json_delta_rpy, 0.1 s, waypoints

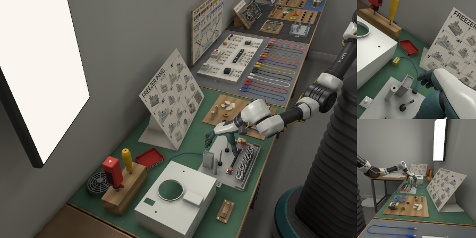R 620 -270 91, 12 7 -99, 50 -87 0, 96, tips 15 -12 123, 21 106 124, 4 102 125, -12 101 122, -29 99 105. Base. Camera 1183 322 927, -41 -65 -64, -83 55 -3

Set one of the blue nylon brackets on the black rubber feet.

{"arm": {"position": {"x": -0.9, "y": -0.5, "z": 1.1}, "rotation": {"roll": -0.2, "pitch": -0.3, "yaw": 0.0}, "thumb": {"thumb_x": 0.0, "thumb_y": 3.0, "thumb_z": 1.0}, "index": {"index_x": 0.0, "index_y": -5.0, "index_z": 2.0}, "middle": {"middle_x": 0.0, "middle_y": -4.0, "middle_z": 0.0}, "ring": {"ring_x": 0.0, "ring_y": -1.0, "ring_z": -1.0}, "little": {"little_x": 1.0, "little_y": -1.0, "little_z": 1.0}}, "base": {"forward": 0.6, "left": -0.1, "turn_left": 0.0}}
